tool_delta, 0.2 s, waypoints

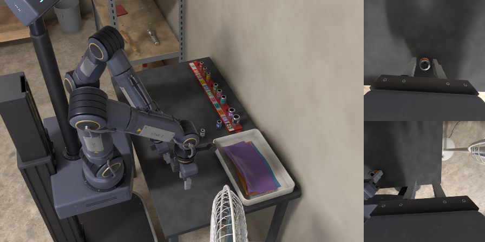R 9 1057 783, 0 100 0, 32 0 -95, 40. L -64 1190 1003, 21 98 7, 32 0 -95, 42. Base. Camera 1225, 0 70 71, 100 0 0

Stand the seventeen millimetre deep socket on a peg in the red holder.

R500499499501500501500 L500500500500500499488 B500500500
